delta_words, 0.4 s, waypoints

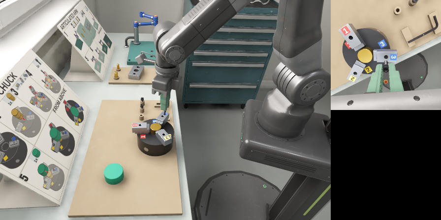R 17 455 579, 0 100 0, 37 0 93, 11. Base. Camera 602, 2 64 77, 100 -4 0

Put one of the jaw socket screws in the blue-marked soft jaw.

R left 5 down 5 away 3 tipaway 0 close 11 B500500500
